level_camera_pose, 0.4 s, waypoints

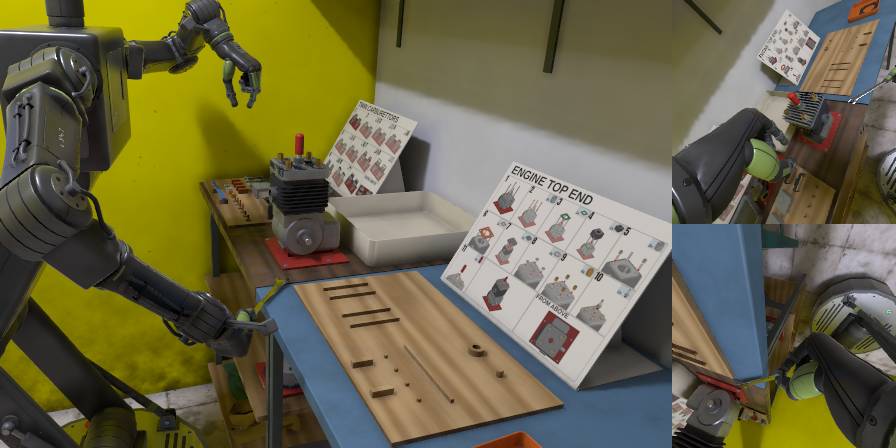R -138 557 965, 18 0 98, 0 100 -1, 0, tips 15 40 123, 17 50 124, 6 44 68, -10 40 61, -21 40 55. L -211 218 1372, 0 100 0, -96 0 29, 11, tips 15 -28 124, 15 -66 125, 6 -43 74, -10 -40 66, -21 -39 59. Base. Camera 559, 2 35 94, 100 -4 0
R466639491518500598500600499000t500500500i500500500m500500500r500500500l500500500 L447554593500600500404500529011t500500500i500500500m500500500r500500500l500500500 B500500500

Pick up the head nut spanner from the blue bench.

R465631490518500598500600500000t505530485i506472484m500500496r500501496l500500497 Li501500500
